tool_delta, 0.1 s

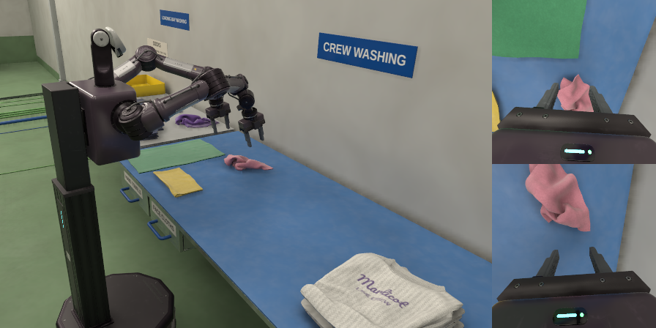R 58 644 1788, 22 96 15, 80 -26 54, 60. L -105 644 1954, 17 98 12, 82 -21 53, 60. Base. Camera 1629, 1 39 92, 100 -2 0

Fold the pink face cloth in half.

R500500500 L497503501500501510477 B500500500
